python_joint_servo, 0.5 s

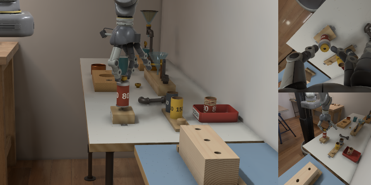R joints 51 36 22 115 -34 38 -62, 466 -263 994, 0 0 -100, 76 65 -1, 39, tips 0 -32 176, 30 125 156, 0 30 178, -30 125 156. Torso joints 905. Camera 56 -1859 1330, 28 93 -24, 96 -28 3
arm.servo_j([0.893, 0.631, 0.382, 2.013, -0.598, 0.668, -1.091])
arm.gripper.move(0.039)
arm.move_thumb(0.000, -0.032, 0.176)
arm.move_index(0.030, 0.125, 0.156)
arm.move_middle(0.000, 0.030, 0.178)
arm.move_ring(-0.030, 0.125, 0.156)
torso.move(0.905)

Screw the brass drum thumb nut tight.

arm.servo_j([1.065, 0.684, 0.590, 2.017, -0.839, 0.732, -1.998])
arm.move_thumb(0.000, -0.033, 0.176)
arm.move_middle(0.000, 0.031, 0.178)
arm.move_ring(-0.030, 0.126, 0.156)
